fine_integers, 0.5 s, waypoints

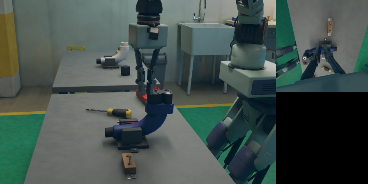R 504 309 209, 2 0 -100, 96 26 1, 14. Base. Camera 662 1175 476, -15 -94 -30, -99 15 2
50418,30932,20921,18980,24883,147,1388,0,0,0

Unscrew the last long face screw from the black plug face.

46318,23603,23731,28528,12868,-5,1391,16,-1,0
